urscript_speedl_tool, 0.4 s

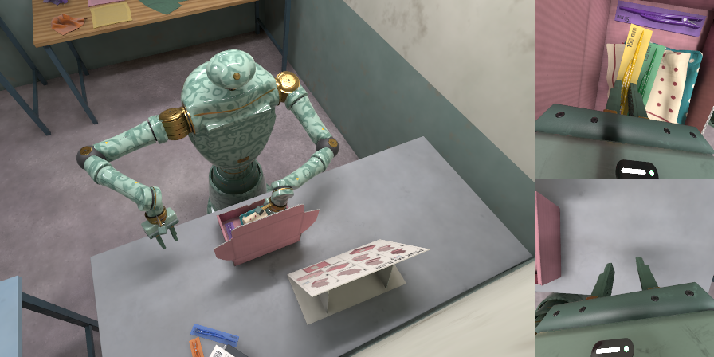R -349 1086 437, 13 94 -32, -75 -12 -65, 39. L 16 1168 529, -22 93 -29, -36 20 91, 13. Base. Camera 2039, 1 84 55, 100 -1 0

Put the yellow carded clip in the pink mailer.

speedl(in_tool([0.000, 0.000, 0.000, 0.00, 0.00, 0.00]), a=5) # right
rq_move(165) # right
speedl(in_tool([-0.026, 0.003, 0.055, 0.00, 0.00, 0.00]), a=5) # left
rq_move(233) # left
set_base([0.000, 0.000, 0.000])
